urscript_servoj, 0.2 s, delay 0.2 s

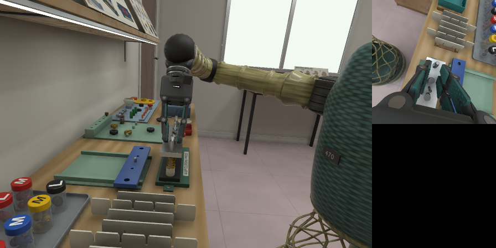R joints 94 49 99 123 -76 -70 -11, 603 -33 118, 4 47 -88, 100 -7 1, 23. Torso joints 446. Base. Camera 616 493 315, -8 -95 -30, -100 6 7
servoj([1.6472, 0.8576, 1.7204, 2.1526, -1.3252, -1.2280, -0.1997])
rq_move(203)
set_torso([0.446])
set_base([0.000, 0.000, 0.0000])

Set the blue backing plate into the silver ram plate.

servoj([1.6586, 0.8424, 1.7429, 2.1310, -1.3054, -1.2660, -0.1978])
set_base([0.000, 0.000, -0.0001])
